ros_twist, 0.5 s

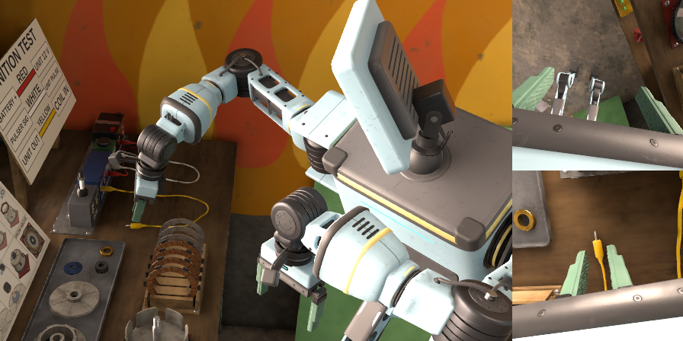R 342 -595 868, 19 -16 -97, -63 -78 0, 26. L 431 -39 1034, 0 0 -100, 0 -100 0, 110. Base. Camera 1122 470 1902, -62 -55 -56, -69 72 7

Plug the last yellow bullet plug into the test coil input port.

right_twist: {linear: {x: 0.000, y: 0.001, z: -0.056}, angular: {x: 0.00, y: 0.00, z: -0.05}}
right_gripper: {position: 0.026}
left_twist: {linear: {x: 0.000, y: 0.000, z: 0.000}, angular: {x: 0.00, y: 0.00, z: 0.00}}
left_gripper: {position: 0.110}
cmd_vel: {linear: {x: 0.000, y: 0.000}, angular: {z: 0.000}}
